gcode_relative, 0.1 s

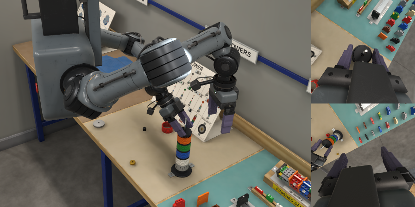R 446 -295 428, 0 0 -100, 0 -100 0, 94. L 432 -61 220, 47 -48 -74, -72 -70 0, 55. Base. Camera -47 -1212 1160, 24 80 -55, 96 -27 3

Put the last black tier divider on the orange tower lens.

T2 G91 G1 X-0.3 Y0.1 Z-1.3 A-0.2 B-0.2 C0.0 S68.0
